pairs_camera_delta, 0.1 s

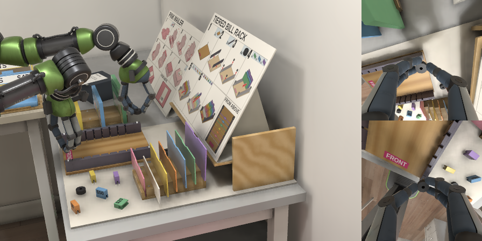R -303 62 1361, 5 91 41, 76 23 -61, 13, tips 0 -15 145, 12 15 146, -12 16 147. L -130 -37 1561, 6 91 41, 99 -1 -10, 12, tips 0 17 144, 12 -8 146, -12 -16 146. Base. Camera 691, -5 -91 -41

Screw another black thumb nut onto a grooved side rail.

R: position x=+0 y=+4 z=+0 rotation rx=-0.9 ry=+0.3 rz=-0.5 grip=-13 thumb thumb_x=+0 thumb_y=+14 thumb_z=-5 index index_x=+0 index_y=-11 index_z=-4 middle middle_x=+0 middle_y=-14 middle_z=-5 | L: position x=-2 y=+2 z=+2 rotation rx=+0.4 ry=-0.5 rz=+1.0 grip=-12 thumb thumb_x=+0 thumb_y=-13 thumb_z=-5 index index_x=+0 index_y=+5 index_z=-2 middle middle_x=+0 middle_y=+17 middle_z=-7 | base forward=+0 left=+0 turn_left=+0.0
